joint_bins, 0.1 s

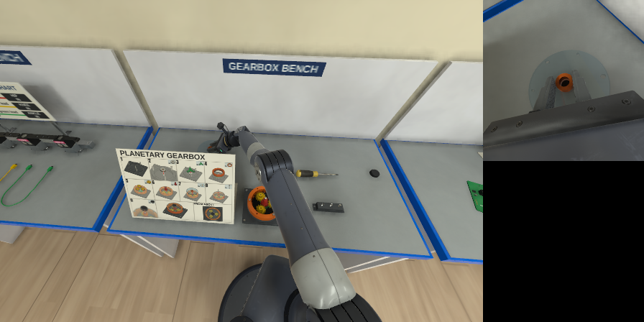R joints -46 90 22 59 51 90, 485 648 25, -18 77 -61, 97 23 0, 29. Torso joints 534. Base. Camera 6 193 751, 53 30 -80, 49 -87 0

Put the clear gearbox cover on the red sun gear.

129 116 147 134 124 118 42 128 128 128 128
